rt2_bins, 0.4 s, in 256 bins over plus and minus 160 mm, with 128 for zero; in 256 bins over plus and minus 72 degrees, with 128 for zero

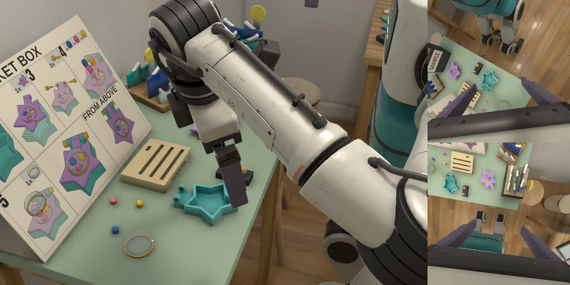R 292 -87 324, 0 0 -100, 0 -100 0, 128. L 355 339 196, -6 -33 -94, -57 78 -24, 128. Base. Camera 196 850 630, 26 -76 -60, -95 -32 -1

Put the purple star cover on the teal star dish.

0 128 128 128 128 128 128 0 141 124 135 140 119 91 0 128 128 128
